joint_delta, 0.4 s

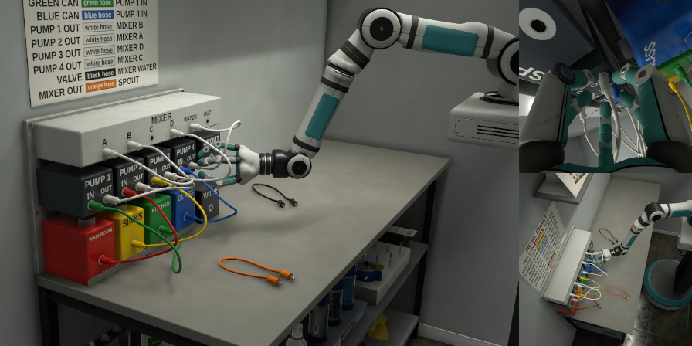R joints -26 73 85 -8 -66 -91, 749 381 189, 83 56 -4, -56 82 -7, 40, tips 0 -28 147, 27 -9 147, 17 23 147, -17 23 147, -27 -9 147. Torso joints 878. Base. Camera -111 1666 641, 45 -84 -29, -88 -48 3

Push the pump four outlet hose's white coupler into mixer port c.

R503496510497494500499t500501500i500500500m500499499r500500500l499500500 B500500500
